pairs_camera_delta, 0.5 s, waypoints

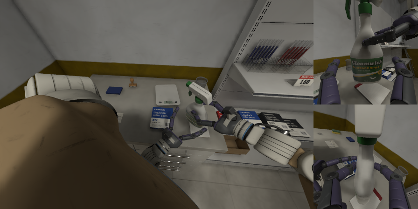R 175 15 456, -55 -38 74, 72 -67 19, 36, tips 0 -28 145, 0 25 146. L 145 65 488, 72 -66 21, 66 57 -49, 126, tips 0 74 146, 0 -74 147. Camera 585, 0 -66 -76

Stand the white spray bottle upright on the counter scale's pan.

R: position x=+0 y=-1 z=-2 rotation rx=+0.4 ry=-0.1 rz=+0.1 grip=-15 thumb thumb_x=+0 thumb_y=+33 thumb_z=-15 index index_x=+0 index_y=-48 index_z=-29 | L: position x=+6 y=-3 z=+1 thumb thumb_x=+0 thumb_y=+1 thumb_z=+0 index index_x=+0 index_y=-1 index_z=+0
